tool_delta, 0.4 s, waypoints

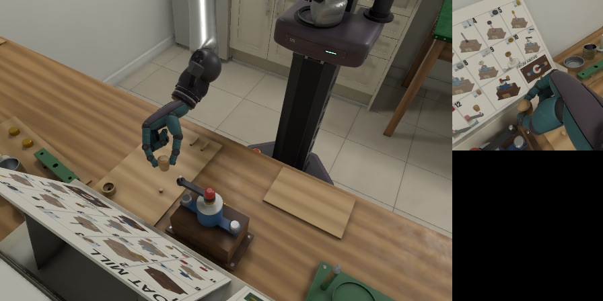R -122 524 442, 13 62 -77, -99 0 -16, 11, tips 15 29 124, 16 65 125, 6 45 63, -10 42 56, -22 42 51. Base. Camera 730, 2 74 67, 100 -3 0

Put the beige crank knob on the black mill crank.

R509499496500500500489t501516495i502485495m500500500r500500500l500500500 B500500500
